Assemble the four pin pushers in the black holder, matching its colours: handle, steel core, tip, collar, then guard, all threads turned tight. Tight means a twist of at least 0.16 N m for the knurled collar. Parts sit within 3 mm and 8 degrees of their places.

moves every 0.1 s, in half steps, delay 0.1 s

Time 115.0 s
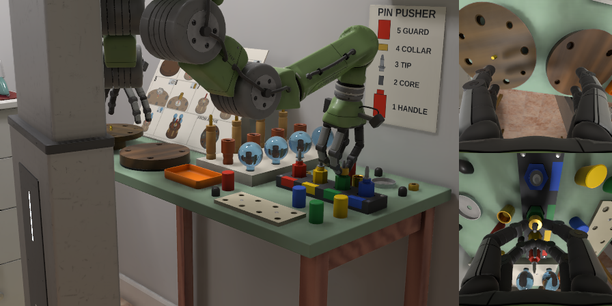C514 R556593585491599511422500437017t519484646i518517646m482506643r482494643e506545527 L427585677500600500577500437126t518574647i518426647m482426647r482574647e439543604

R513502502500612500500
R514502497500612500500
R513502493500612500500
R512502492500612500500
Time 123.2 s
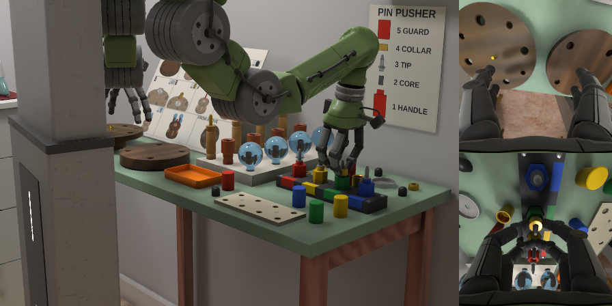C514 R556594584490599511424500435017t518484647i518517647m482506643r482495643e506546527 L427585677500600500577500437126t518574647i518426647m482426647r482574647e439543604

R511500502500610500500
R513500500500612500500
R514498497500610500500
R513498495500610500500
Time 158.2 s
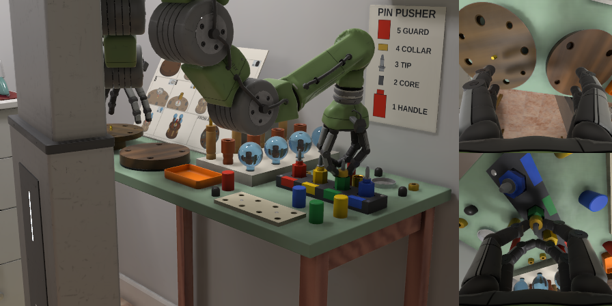C514 R558595586497599515402500481015t518486646i518517646m482505642r482495642e505550526 L427585677500600500577500437126t518574647i518426647m482426647r482574647e439543604

R504498499500540500500t501531482i500454469m500466475r500533476
R503498497500536500500t501532481i500453467m500466474r500534474
R503498497502528499500t502533480i500451465m500464472r500536472
R501498497502518499500t502534479
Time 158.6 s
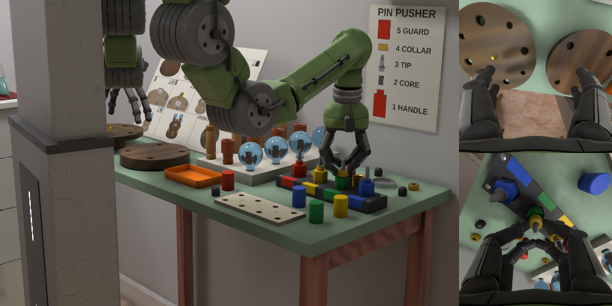C514 R559595586501599515400500509015t517486646i518517646m482505642r482495642e504552526 L427585677500600500577500437126t518574647i518426647m482426647r482574647e439543604

Ri499452466
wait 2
Rt501518491i499472486m500479488r500520488
Rt500499500i500499500m500499500r500501500
Ri500501500m500501500r500499500
Rt500499500i500501500m500501500r500499500
Rt500499499i500501499m500501499r500499499
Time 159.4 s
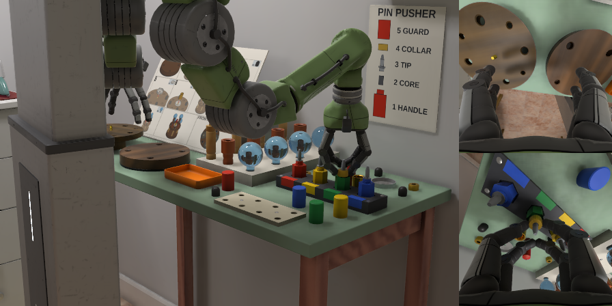C514 R560595586502599515401500512019t517483646i518518647m482506644r482493643e504552526 L427585677500600500577500437126t518574647i518426647m482426647r482574647e439543604

Rt500498500i500502500m500502500r500499500
Rt501496500i500505500m500509501r500491501
Ri500504500m500511502r500489502
Rt501498500i500501500m500510502r500490502
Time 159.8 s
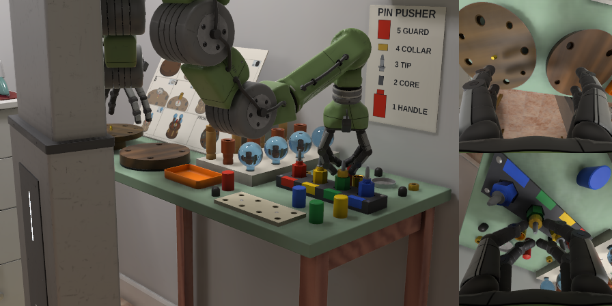C514 R560595586502599515401500512024t517481646i518521646m482510644r482491643e504552526 L427585677500600500578500437126t518574647i518426647m482426647r482574647e439543604

Ri500499500m500507502r500493502
hold
hold
R499492498e504508505
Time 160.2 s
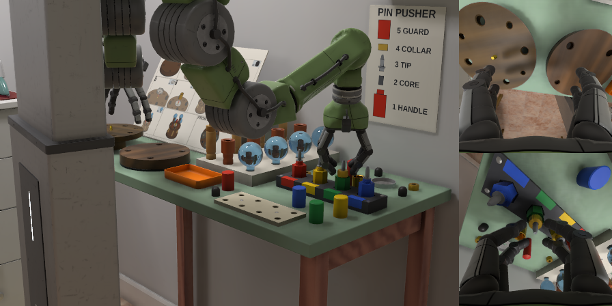C514 R560595586502599515401500512028t518479646i518522646m482520646r482480646e504552526 L427585677500600500577500437126t518574647i518426647m482426647r482574647e439543604

R499480498e505506507
R497464499e506492506 Le500504500
R500454500
R511458502
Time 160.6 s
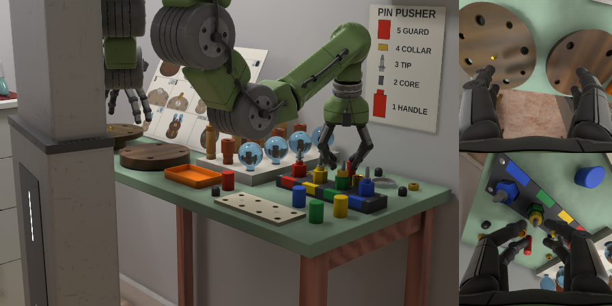C514 R560590586502599515401500512027t518479646i518522646m482521646r482479646e505552526 L427585677500600500578500437126t518574647i518426647m482426647r482574647e439544604

R525468506498502501500
R543488514
R559508522500502500500
R573522525500504500500
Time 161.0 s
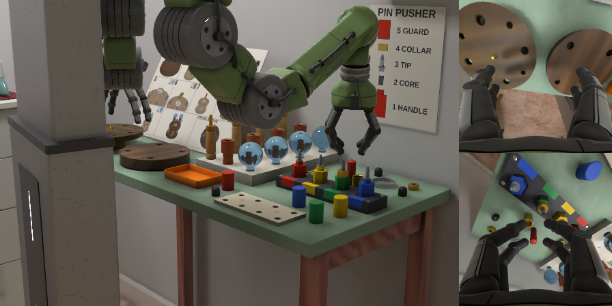C514 R565584588502599515401500513027t518479646i518522646m482521646r482479646e510548531 L427585677500600500578500437126t518574647i518426647m482426647r482574647e439544604

R580532529501506497500
R583536530501506497500
R583536530502506499500
R580536529501506497500
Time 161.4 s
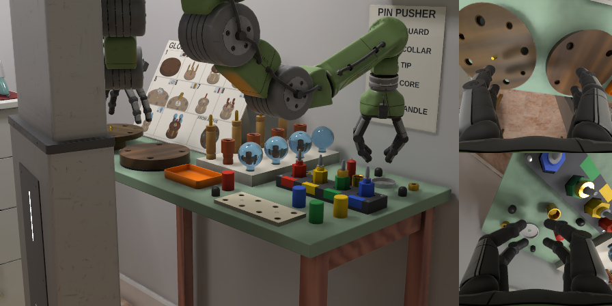C514 R582591595502599514401500516027t518479646i518522646m482521646r482479646e522546539 L427585677500600500577500437126t518574647i518426647m482426647r482574647e439544604

R575538527501506497500
R563534522
R548530517
R529524509501502497500
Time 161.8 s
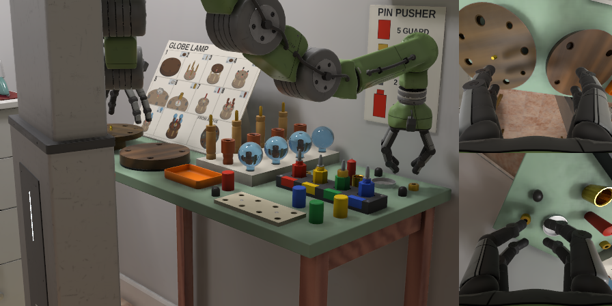C514 R599599601502599514402499520027t518479646i518522646m482521646r482479646e535538546 L427585677500600500577500437126t518574647i518426647m482426647r482574647e439544604

R513518502
R502510499
R499502498
hold
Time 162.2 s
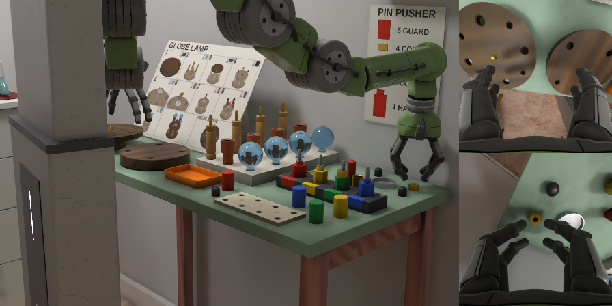C514 R603603602503599514402500521027t518479646i518522646m482521646r482479646e539536548 L427585677500600500577500437126t518574647i518426647m482426647r482574647e439544604

hold
R499502498
R497508499
R498514501
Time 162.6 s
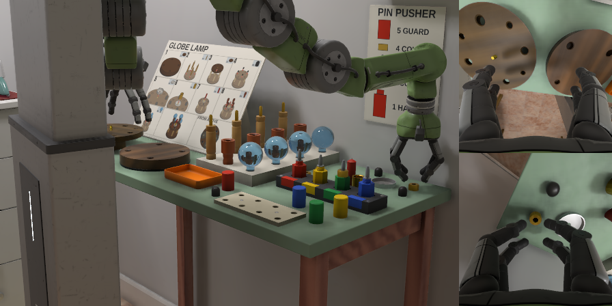C514 R603604602503599514402500521027t518479646i518522646m482521646r482479646e539536548 L427585677500600500578500437126t518574647i518426647m482426647r482574647e439544604

R500518500502500499500
R499514498
R499510496t500502500i500498500m500498500r500501500
R499504498t500508500i500492500m500496500r500507500
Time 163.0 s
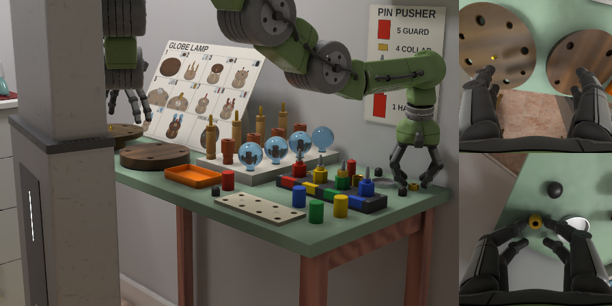C514 R603607603503599515402500520027t518479646i518522646m482521646r482479646e539536548 L427585677500600500577500437126t518574647i518426647m482426647r482574647e439544604

R497502499t500509500i500490500r500509500
Rt500504500i500495500m500496500r500504500
Rt500498500i500501500m500496501r500504501
Rm500496500
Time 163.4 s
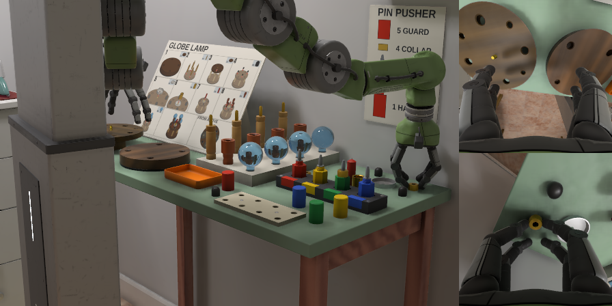C514 R603607603503599515402500521019t518483647i518518647m482516646r482486646e539536548 L427585677500600500578500437126t518574647i518426647m482426647r482574647e439544604

Rt500503499i500497499m500499500r500501500
Rt500510497i500488496m500492496r500508496
Rt500515494i500480492m500484492r500516491
Rt500517493i500474489m500480490r500519490
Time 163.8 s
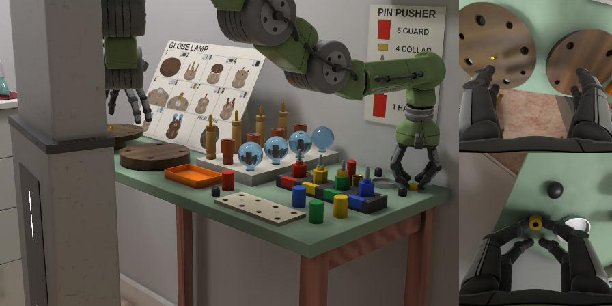C514 R603608603503599515402500521018t518484647i518518646m482510645r482491645e539536548 L427585677500600500577500437126t518574647i518426647m482426647r482574647e439544604

Rm500486493
Rr500513494
R499492496500496500500i500476490m500488494
R496482495500486500500
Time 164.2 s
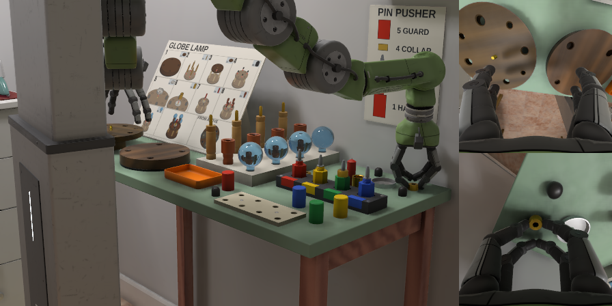C514 R603608603503599515402500520017t518484646i518517646m482506643r482495643e539536548 L427585677500600500578500437126t518574647i518426647m482426647r482574647e439544604

R486468490500468500500
R474460481500450500500
R464458475500432500500
R455460467500418500500
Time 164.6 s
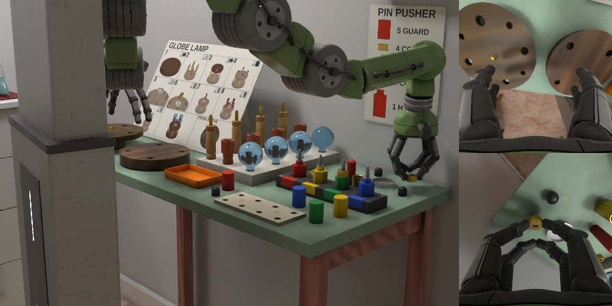C514 R599601600499599515400501491017t518484646i518517646m482506643r482495643e537537546 L427585677500600500577500437126t518574647i518426647m482426647r482574647e439544604

R453466463500412500500
R454470461498410501500
R456474460498410501500
R458476460499408503500
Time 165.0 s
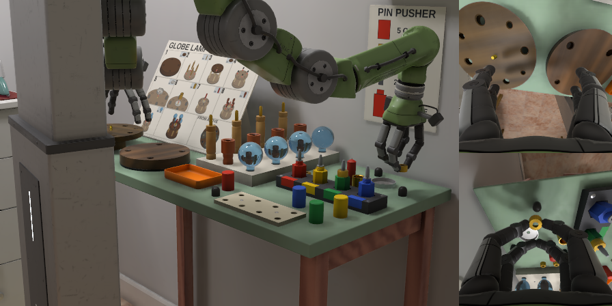C514 R588593591490599510433501426017t518484646i518517646m482506643r482495643e531539541 L427585677500600500578500437126t518574647i518426647m482426647r482574647e439544604

R459476457499408503500
R459476455498408501500
R461478454498410501500
R463480454499410503500
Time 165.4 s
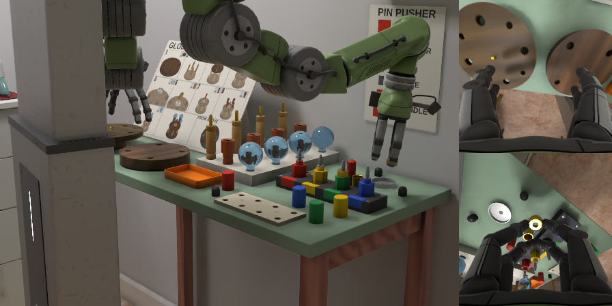C514 R580589583486599502487501401017t518484646i518517646m482506643r482495643e527538538 L427585677500600500577500437126t518574647i518426647m482426647r482574647e439544604

R463480454499408503500
R463480454498410501500
R464482453498418501500
R465488455498426501500
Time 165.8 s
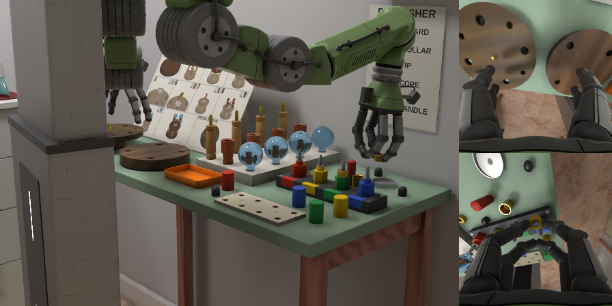C514 R572584573488599493551500414017t518484646i518517646m482506643r482495643e519533534 L427585677500600500578500437126t518574647i518426647m482426647r482574647e439544604

R472500463498442501500
R480512473498460501500
R491520486498478501500
R496520495
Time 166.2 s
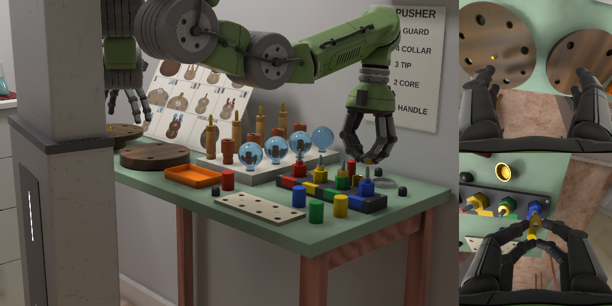C514 R567585566492599488580500440017t518484646i518517646m482506643r482495643e511531528 L427585677500600500577500437126t518574647i518426647m482426647r482574647e439544604

R499512498
hold
hold
hold
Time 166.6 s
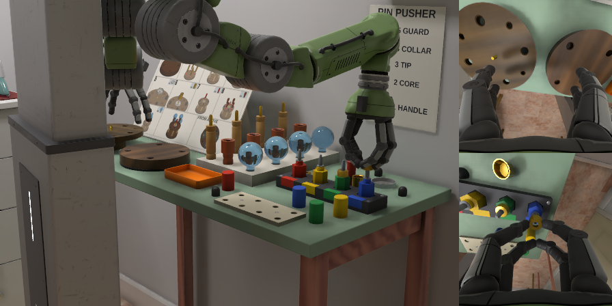C514 R567587566491599488581500441017t518484646i518517646m482506643r482495643e511533528 L427585677500600500577500437126t518574647i518426647m482426647r482574647e439544604

R497500499
R497502499
R499504498
R499508498e499496498
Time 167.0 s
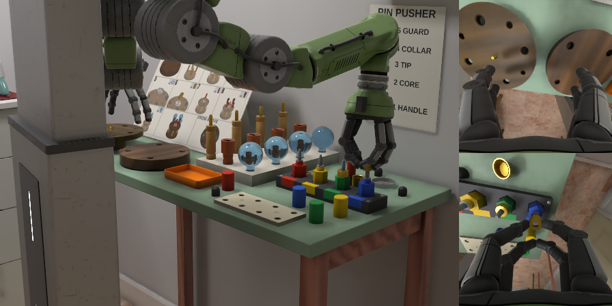C514 R567588566492599488581500441017t518484646i518517646m482506643r482495643e510533528 L427585677500600500578500437126t518574647i518426647m482426647r482574647e439544604

R499510496e497492499
R497508497e497494499 Le500500500
R497508499e499496498 Le500504500
R497510499e500496500 Le500504500
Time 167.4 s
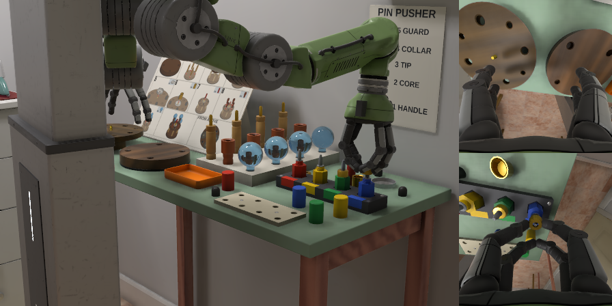C514 R566590566491599488581500441017t518484646i518517646m482506643r482495643e510532528 L427585677500600500578500437126t518574647i518426647m482426647r482574647e439544604

R499510498
R499510498
R499508498
R499508498
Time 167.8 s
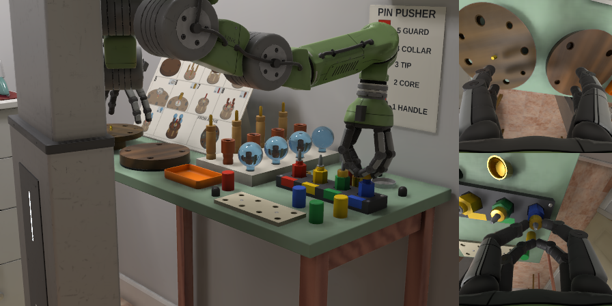C514 R566592566491599487581500441017t518484646i518517646m482506643r482495643e510532528 L427585677500600500577500437126t518574647i518426647m482426647r482574647e439544604

R499506498
hold
hold
R496502499502524499500
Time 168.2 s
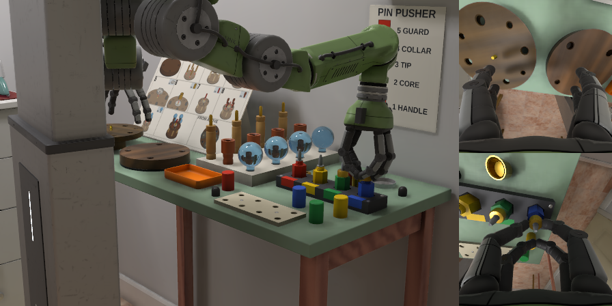C514 R567593566492599488581499441017t518484646i518517646m482506643r482495643e510532528 L427585677500600500578500437126t518574647i518426647m482426647r482574647e439544604

R494500502502554499500
R494500506501582502500
R493502511501600502500
R496500512500608500500
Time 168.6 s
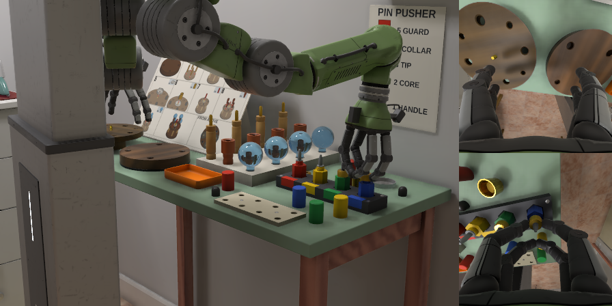C514 R565593568487599494545500411017t518484646i518517646m482506643r482495643e511534528 L427585677500600500577500437126t518574647i518426647m482426647r482574647e439544604

R498500511500610500500
R502502512500612500500
R504502511501610502500
R506500511501610502500
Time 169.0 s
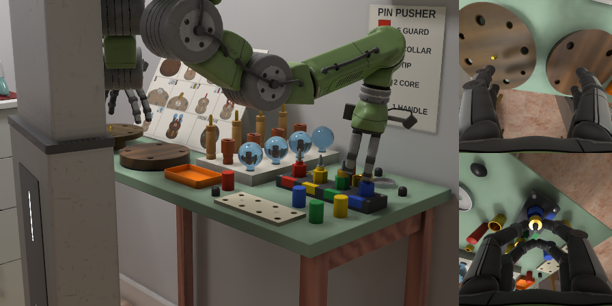C514 R565593572486599505464500407017t518484646i518517646m482506643r482495643e510540526 L427585677500600500577500437126t518574647i518426647m482426647r482574647e439544604

R509500507500610500500
R510502505500612500500
R512502504500610500500
R513500500500612500500
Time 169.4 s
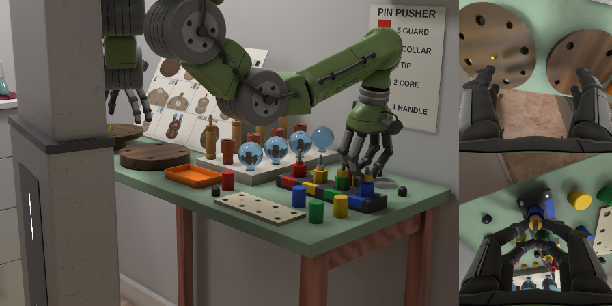C514 R568593574495599514407500464017t518484646i518517646m482506643r482495643e508546524 L427585677500600500578500437126t518574647i518426647m482426647r482574647e439544604

R512500498502610499500
R511502496502610499500
R512502492500610500500
R509500490501610502500
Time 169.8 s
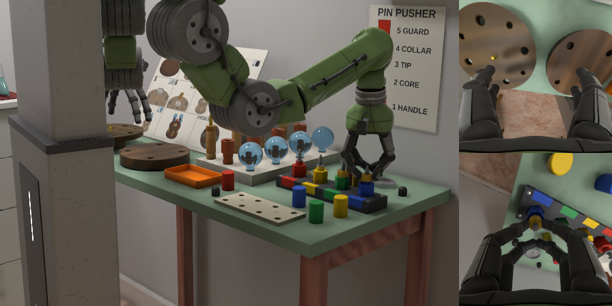C514 R571593574507599514411500545017t518484646i518517646m482506643r482495643e505550523 L427585677500600500577500437126t518574647i518426647m482426647r482574647e439544604

R509500488501612502500
R505502485500612500500
R504502486500612500500
R499500485500610500500
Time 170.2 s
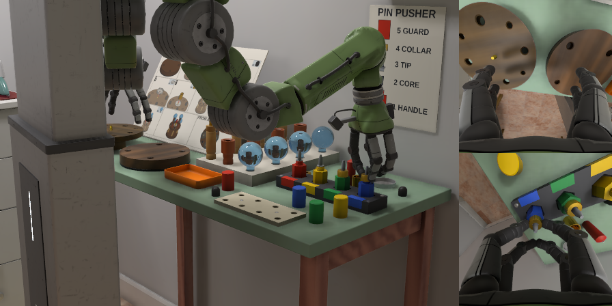C514 R573594571515599504474500597017t518484646i518517646m482506643r482495643e505552524 L427585677500600500577500437126t518574647i518426647m482426647r482574647e439544604

R497500484500610500500
R495502485500610500500
R493502486500610500500
R490500489500610500500
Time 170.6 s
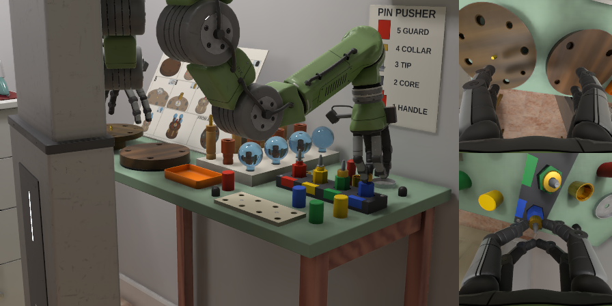C514 R573594568513599492554500584017t518484646i518517646m482506643r482495643e507553526 L427585677500600500577500437126t518574647i518426647m482426647r482574647e439544604

R486500490500612500500
R487502492500610500500
R486502496500606500500t501513495i499481493m500491496r500510495
R487500498500590500500t500504499i500494498m500497499r500503499
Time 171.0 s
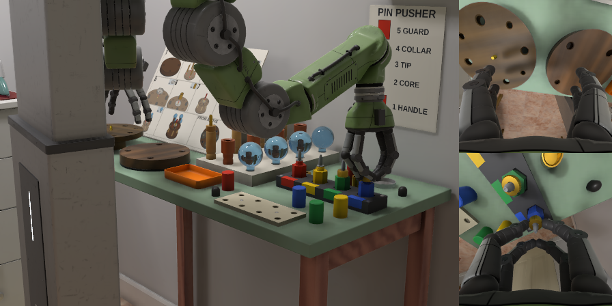C514 R570594566503599485599500516017t518484646i518517646m482506643r482495643e510552529 L427585677500600500577500437126t518574647i518426647m482426647r482574647e439544604

R491500499500566500500t500499500i500501500m500501500r500499500
R495502498500536500500t500499500i500501500r500499500
Rt500498500i500501500m500501500r500498500
Rt500498500i500502500m500502500r500498500
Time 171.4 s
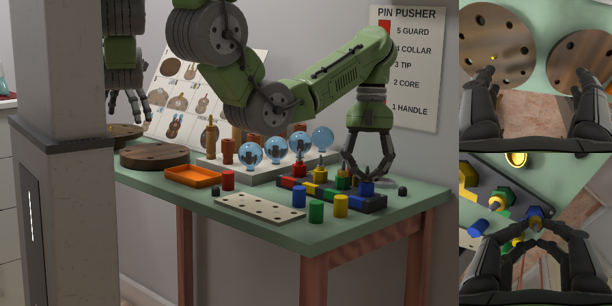C514 R568594566497599485597500475020t518482647i518519646m482508643r482493643e511552529 L427585677500600500577500437126t518574647i518426647m482426647r482574647e439544604

Rt500496500i500505500m500507501r500493501
Rm500509502r500489502
Rt501498500i500502500m500509502r500489502
Ri500499500m500507502r500492502
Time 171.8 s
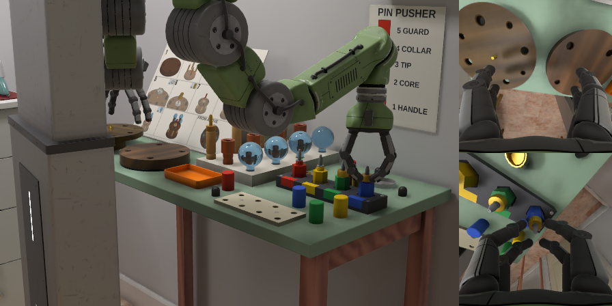C514 R568594566497599485597500475029t518478647i518523647m482515645r482485645e511552529 L427585677500600500577500437126t518574647i518426647m482426647r482574647e439544604

R499498498502498499500i500499500r500495501
R499498498502492499500m500503501r500497501
R504498499500470500500
R506498498500446500500
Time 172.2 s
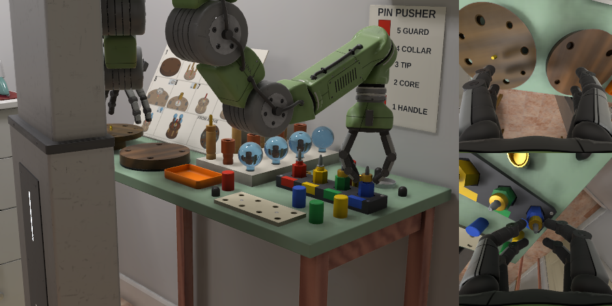C514 R568594566498599486598500481028t519478647i518522646m482520646r482479646e511552529 L427585677500600500578500437126t518574647i518426647m482426647r482574647e439544604

R508500499500422500500
R511498500500402500500
R511498502500394500500m500501500
R510498505500392500500
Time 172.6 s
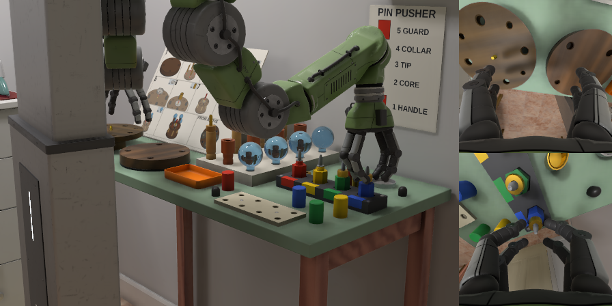C514 R571594566506599487590500543028t519478647i518522646m482521646r482479646e509552528 L427585677500600500577500437126t518574647i518426647m482426647r482574647e439544604

R509498507500392500500
R508500510500394500500
R506500511500394500500
R502498512502392499500
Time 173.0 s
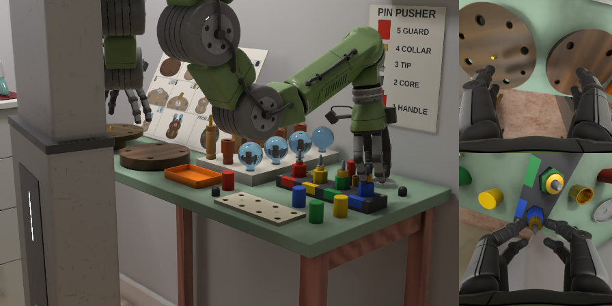C514 R573594569514599495530500595028t519478647i518522646m482522646r482479646e507553526 L427585677500600500577500437126t518574647i518426647m482426647r482574647e439544604

R498498511502392499500
R495498510499392498500
R493500509499392498500
R491500510500392500500
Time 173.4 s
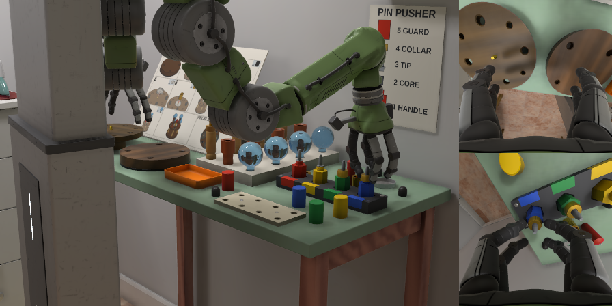C514 R573594572513599507451500587028t519478647i518522646m482522646r482479646e505553524 L427585677500600500577500437126t518574647i518426647m482426647r482574647e439544604

R487500507500392500500
R487498505500392500500
R486498503500392500500
R485500501500390500500
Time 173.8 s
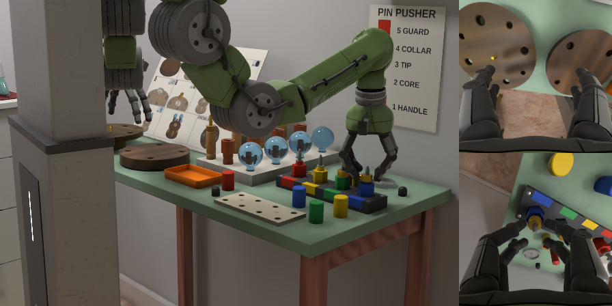C514 R570594574504599514403500524028t519478647i518522646m482522646r482479646e506551523 L427585677500600500577500437126t518574647i518426647m482426647r482574647e439544604

R486500496500392500500
R485498493500392500500
R486498490500392500500
R490498489500390500500
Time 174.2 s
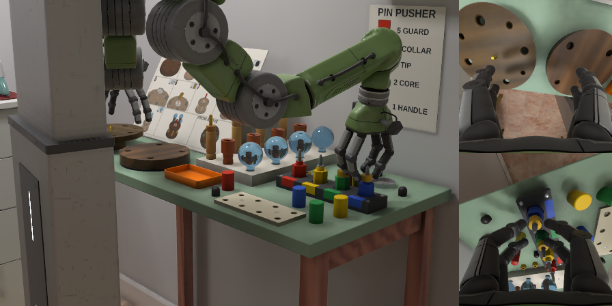C514 R567594573490599511423500437028t519478647i518522646m482522646r482479646e509546525 L427585677500600500577500437126t518574647i518426647m482426647r482574647e439544604

R491500486500392500500
R493500486502392499500
R495498485502392499500
R499498485500392500500
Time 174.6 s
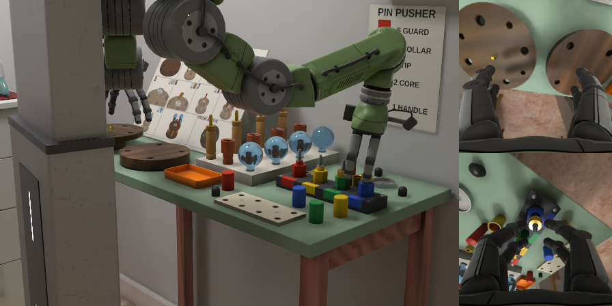C514 R565594571485599503483500401028t519478647i518522646m482522646r482479646e510542526 L427585677500600500577500437126t518574647i518426647m482426647r482574647e439544604

R501500485500390500500
R504498486500394500500
R504498488499412498500
R504500492500434500500t500503500i500498500m500498500r500502500
